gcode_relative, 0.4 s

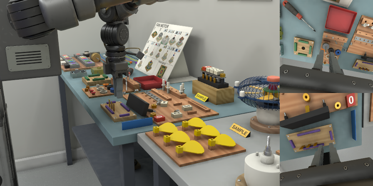R 326 -72 942, 0 -1 -100, 7 -100 1, 18. L 450 351 1074, 0 0 -100, 8 -100 0, 17. Base. Camera 68 -1175 1274, 28 92 -28, 95 -30 -3

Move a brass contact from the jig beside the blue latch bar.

T1 G91 G1 X-10.5 Y33.6 Z-7.0
